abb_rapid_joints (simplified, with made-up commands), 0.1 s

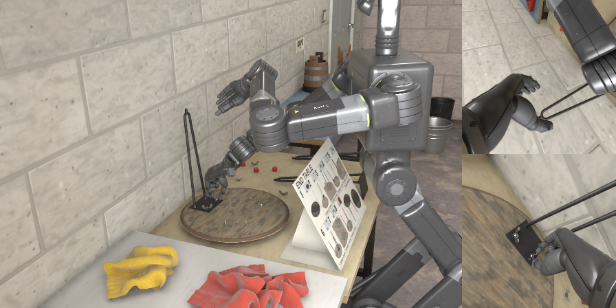R joints 43 25 -65 87 9 -83 64, 521 -163 56, -3 -21 -98, 98 -20 1, 4, tips 14 35 124, 15 65 126, 7 43 73, -10 40 64, -22 39 58. L joints 81 6 -75 100 40 -66 -24, 492 -156 372, 82 1 -57, 10 98 16, 81, tips 15 2 124, 21 -95 125, 4 -94 125, -12 -95 122, -28 -96 107. Torso joints 330. Base. Camera 381 1360 818, 5 -93 -37, -100 -4 -4
T_ROB_R: MoveAbsJ [43.5,25.3,-65.0,87.5,8.9,-82.7,64.0], v10, fine, tool0;
T_ROB_R: g_MoveTo 4.4;
T_ROB_R: Set_thumb [14.4,34.8,123.8];
T_ROB_R: Set_index [15.2,64.8,126.2];
T_ROB_R: Set_middle [6.6,43.5,72.5];
T_ROB_R: Set_ring [-9.6,40.0,64.3];
T_ROB_R: Set_little [-21.6,39.5,57.9];
T_ROB_L: MoveAbsJ [80.8,5.6,-75.1,100.0,40.0,-66.5,-24.0], v10, fine, tool0;
T_ROB_L: g_MoveTo 81.2;
T_ROB_L: Set_thumb [15.2,1.6,124.1];
T_ROB_L: Set_index [21.5,-94.9,125.2];
T_ROB_L: Set_middle [4.0,-94.3,125.2];
T_ROB_L: Set_ring [-12.5,-95.5,122.0];
T_ROB_L: Set_little [-27.8,-96.0,106.5];
Set_torso [329.7];
Set_base [0.0,0.0,0.0];

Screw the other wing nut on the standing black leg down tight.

T_ROB_R: MoveAbsJ [42.5,31.1,-69.1,99.1,7.7,-81.2,56.8], v500, fine, tool0;
T_ROB_R: g_MoveTo 6.4;
T_ROB_R: Set_thumb [15.4,30.8,123.8];
T_ROB_R: Set_index [15.3,62.2,125.4];
T_ROB_R: Set_middle [6.6,43.5,74.5];
T_ROB_R: Set_ring [-9.6,40.0,66.3];
T_ROB_R: Set_little [-21.6,39.5,58.9];
T_ROB_L: MoveAbsJ [80.8,5.6,-75.0,99.9,40.0,-66.5,-24.0], v10, fine, tool0;
T_ROB_L: g_MoveTo 80.8;
T_ROB_L: Set_thumb [15.3,1.7,123.9];
T_ROB_L: Set_index [21.4,-95.4,125.0];
T_ROB_L: Set_middle [4.1,-93.8,125.0];
T_ROB_L: Set_ring [-12.5,-95.6,122.0];
Set_base [0.0,0.1,0.0];
